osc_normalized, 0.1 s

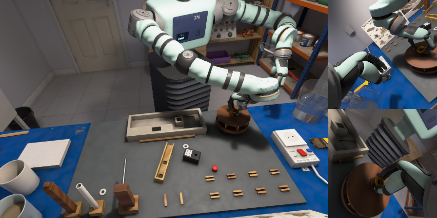R 464 21 107, -3 2 -100, -100 7 3, 27, tips 12 20 104, 17 60 105, 3 59 105. L 483 183 192, -3 -18 -98, -91 41 -5, 16, tips 13 -25 105, 18 -54 106, 3 -54 105. Base. Camera 887 -469 650, -71 27 -66, 41 91 -7

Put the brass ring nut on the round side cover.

[0.000, 0.000, 0.000, 0.000, 0.000, 0.000, 0.70, 0.000, 0.000, 0.000, 0.000, 0.000, 0.000, 0.000, 0.000, 0.000, 0.012, -0.114, -0.097, -0.150, 0.068, -0.026, 0.59, 0.000, 0.000, 0.000, 0.000, 0.000, 0.000, 0.000, 0.000, 0.000, 0.000, 0.000, 0.000]
